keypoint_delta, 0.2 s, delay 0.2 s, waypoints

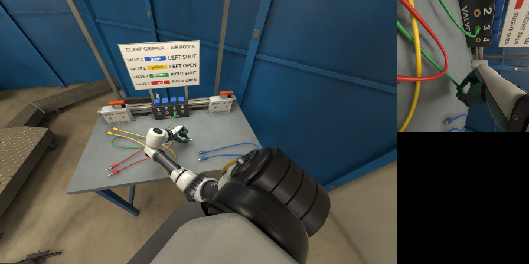R -65 641 497, 70 72 0, 0 0 100, 3, tips 15 34 124, 16 59 125, 7 45 62, -10 42 57, -22 42 51. Base. Head -48 49. Camera 688, 0 76 65, 100 -1 0

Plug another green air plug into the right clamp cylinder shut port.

R503500501500501504500501495t502517494i503483493m500500500r500500500l500500500 B468447474 E502500
